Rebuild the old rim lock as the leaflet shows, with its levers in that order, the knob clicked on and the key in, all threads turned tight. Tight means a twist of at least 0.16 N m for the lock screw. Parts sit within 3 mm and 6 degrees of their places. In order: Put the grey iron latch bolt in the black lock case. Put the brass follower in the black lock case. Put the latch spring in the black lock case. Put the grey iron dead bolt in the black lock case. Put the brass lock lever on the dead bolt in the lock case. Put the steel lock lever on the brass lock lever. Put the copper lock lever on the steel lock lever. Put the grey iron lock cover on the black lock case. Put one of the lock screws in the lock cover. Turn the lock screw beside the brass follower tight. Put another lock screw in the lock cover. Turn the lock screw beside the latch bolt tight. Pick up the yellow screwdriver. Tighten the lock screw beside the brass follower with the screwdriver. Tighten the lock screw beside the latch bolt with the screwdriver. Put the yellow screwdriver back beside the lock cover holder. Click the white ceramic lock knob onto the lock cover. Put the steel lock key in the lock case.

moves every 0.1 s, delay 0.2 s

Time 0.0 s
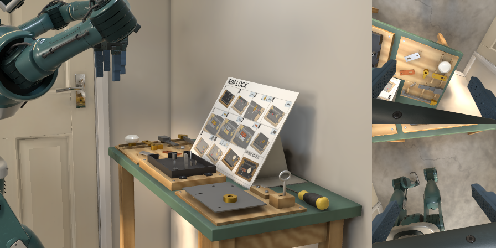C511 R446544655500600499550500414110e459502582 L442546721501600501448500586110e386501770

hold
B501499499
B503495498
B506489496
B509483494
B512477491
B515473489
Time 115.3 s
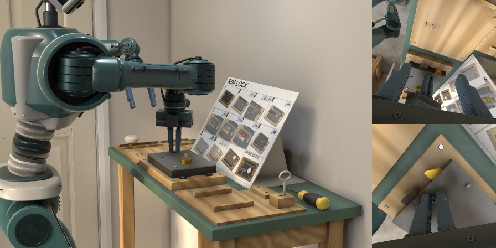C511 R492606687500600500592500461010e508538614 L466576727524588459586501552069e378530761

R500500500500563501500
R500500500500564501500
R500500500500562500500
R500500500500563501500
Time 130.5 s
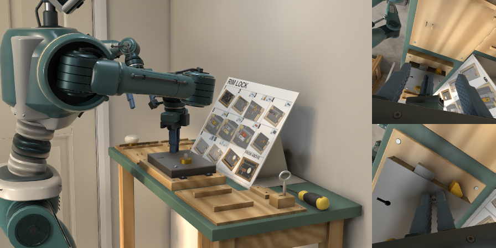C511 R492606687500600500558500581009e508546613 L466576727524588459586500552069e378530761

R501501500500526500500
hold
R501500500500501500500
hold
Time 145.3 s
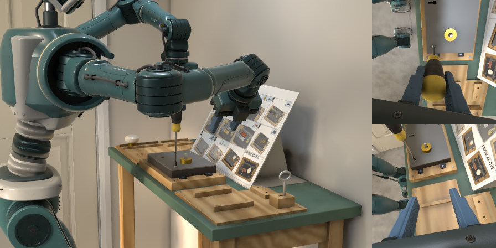C511 R525571609474574562592501539048e488534519 L494564644500600500599500516029e459495708

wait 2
L499502500500519500500
L499503500499538500500
L499504500499547500500
L499504500500548500500
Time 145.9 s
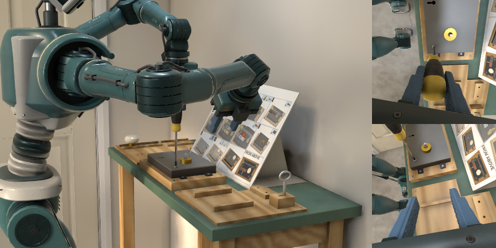C511 R525571609474574562592501539048e488534519 L494564644500600500600500499029e460496709

L499504500500548500500
L499504500499548500500
L499503501499548500500
L499503501499548500500
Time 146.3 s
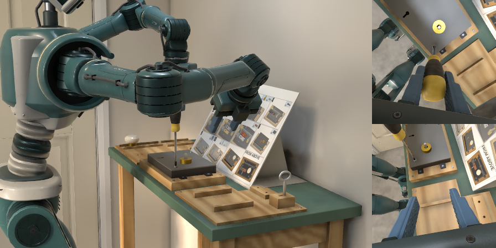C511 R525571609474574562592501539048e488534519 L494564644500600500572500430029e462502711

L500503500500548500500
L500503500500546500500
L500503501499535500500
L500503501499523500500
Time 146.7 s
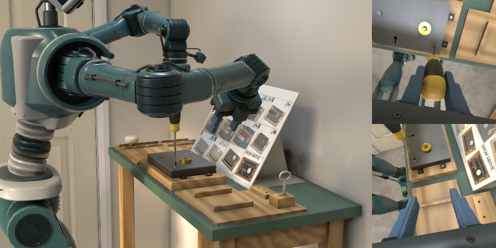C511 R525571609474574562592501539048e488534519 L493564644500600501520501402029e463506712

L500503500499518500500
L500503500500516500500
L500503500500516500500
L500503500500516500500
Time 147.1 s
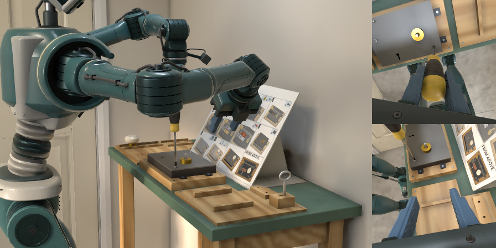C511 R525571609474574562592501539048e488534519 L493564644500600500486500401029e464508713

L500503500499516500500
L500503500499516500500
L500503500500516500500
L500503500500516500500
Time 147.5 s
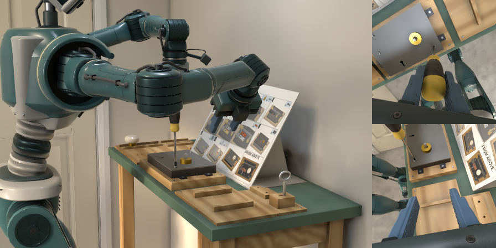C511 R525571609474574562592501539048e488534519 L493564644500600500465500406029e464509714

L500503500500516500500
L501503500499518500500
L501503501499529500500
L501503501499538500500
